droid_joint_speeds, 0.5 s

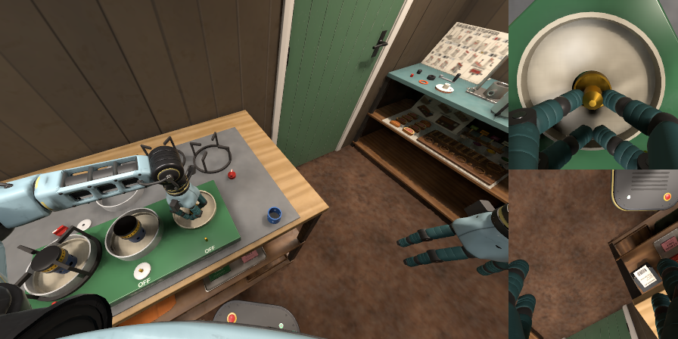R joints 94 108 -84 144 -83 96 127, 274 -348 219, -1 0 -100, 0 100 0, 112, tips 19 -66 131, 19 66 131, -19 66 131, -19 -66 131. L joints 60 66 -79 123 -109 83 -36, 378 235 72, 0 0 -100, -6 -100 0, 13, tips 19 14 131, 19 -15 131, -19 -8 129, -19 7 129. Torso joints 737. Base. Camera 129 9 612, 63 7 -77, 11 -99 0

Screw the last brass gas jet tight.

[0.00, 0.00, 0.00, 0.00, 0.00, 0.00, 0.00, 0.00, 0.000, 0.000, 0.000, 0.000, 0.000, 0.000, 0.000, 0.000, 0.000, 0.000, 0.000, 0.000, 0.11, 0.02, -0.09, -0.11, 0.07, -0.06, -2.25, 1.00, 0.000, 0.008, 0.003, 0.000, -0.007, 0.002, 0.000, -0.008, 0.002, 0.000, 0.007, 0.001, 0.000, 0.000, 0.000, 0.000]
